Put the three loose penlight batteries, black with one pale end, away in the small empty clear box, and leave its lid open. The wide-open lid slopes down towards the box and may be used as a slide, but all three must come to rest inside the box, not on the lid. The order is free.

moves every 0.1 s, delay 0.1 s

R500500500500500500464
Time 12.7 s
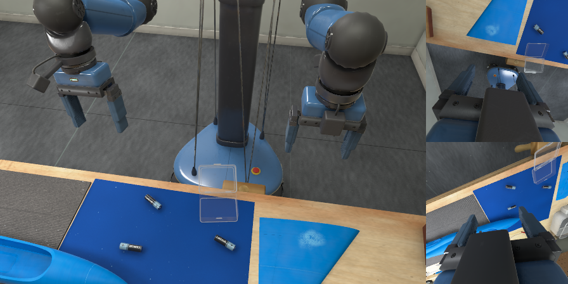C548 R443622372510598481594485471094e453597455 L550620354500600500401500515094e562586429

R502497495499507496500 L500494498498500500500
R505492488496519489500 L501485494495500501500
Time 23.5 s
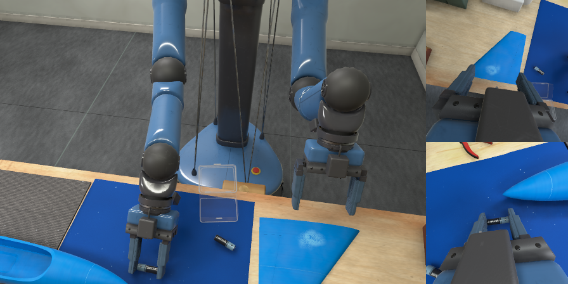C548 R467671315487571430402500519049e471636435 L555641335495588454401500511094e564642422

hold
R506491507501499500500
R514482515502498500500
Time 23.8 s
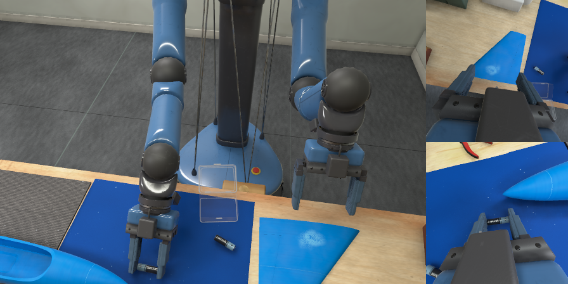C548 R467671315487571430402500519049e471636435 L555641335495588454401500511094e564642422

R524482525503497500500
R532486534505495500500
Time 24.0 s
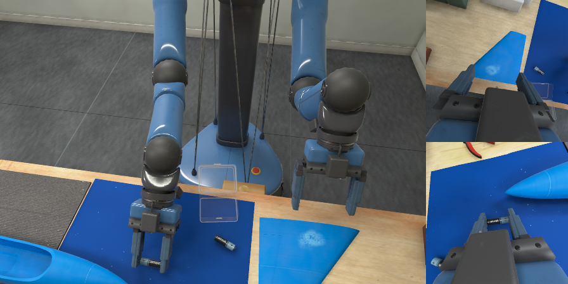C548 R470668318488572431402500517049e472640437 L554641335495589454401500511094e564642422

R535489538506494499500
R536491538507493499500
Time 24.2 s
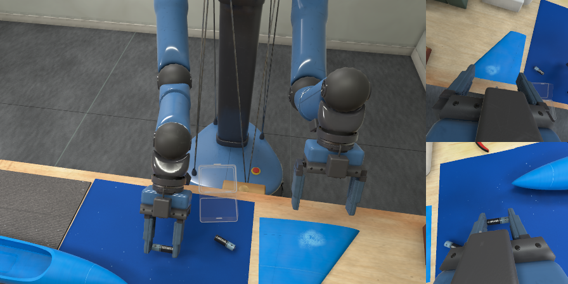C548 R477665325491574433401500514049e475646440 L555641335495589454401500511094e564642422

R536494538507493499500
R537496538507493500500
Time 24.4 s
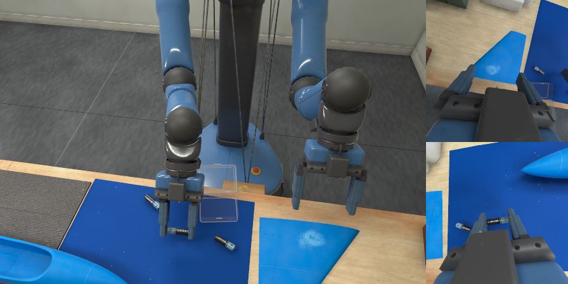C548 R485662333495577436400500509049e478650443 L555641335495588454401500511094e564642422

R535498537507493500500
R532500534506494500500
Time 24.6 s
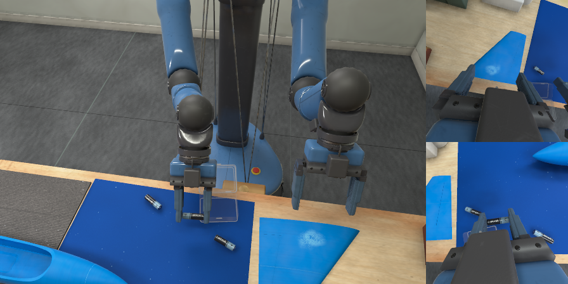C548 R492661342498580440400500503049e481654446 L554641335495589454401500511094e564642422

R525502527504496500500
R519503520
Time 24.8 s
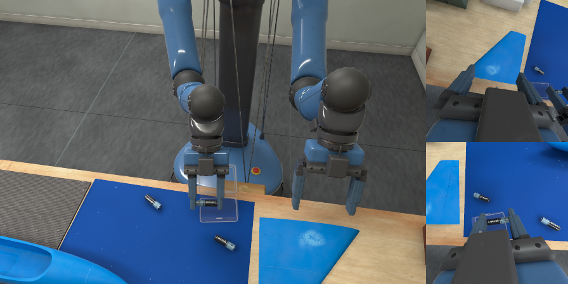C548 R499661349501582443400500499049e484656448 L555641335495588454401500511094e564642422

R510502511
R503501504
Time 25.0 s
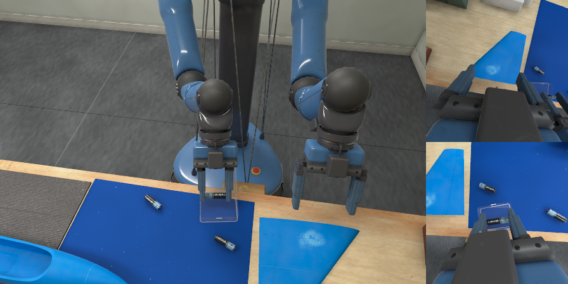C548 R504662354501583444400500497049e486658450 L555641335495588454401500511094e564642422

hold
hold
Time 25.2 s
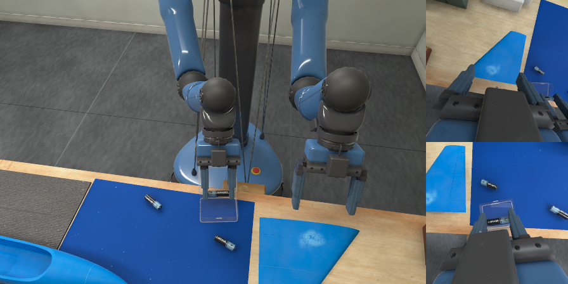C548 R504662355501583445400500497049e486659451 L555641335495588454401500511094e564642422

hold
R500506500
R501512500
